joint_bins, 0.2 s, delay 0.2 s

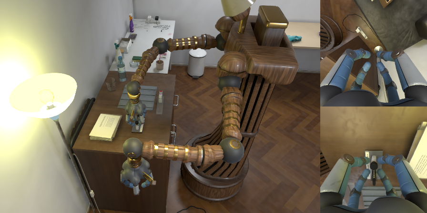R joints -11 91 -101 71 95 -80 123, 620 280 931, -1 -1 -100, 74 -68 0, 39, tips 0 -30 178, 30 0 179, 0 29 179, -29 0 178. L joints 93 84 -81 87 84 -99 -87, 502 780 1018, 0 0 -100, -17 99 0, 33, tips 0 26 179, 26 0 179, 0 -26 178, -27 0 179. Torso joints 307. Base. Camera 311 1361 2062, 10 -74 -67, -99 -14 0

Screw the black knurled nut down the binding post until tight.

129 133 129 130 132 126 128 78 128 127 128 129 128 128 128 129 128 127 128 128 128 127 128 128 127 128 128 43 128 128 128 128 128 128 128 128 128 128 128 128 130 128 128 128
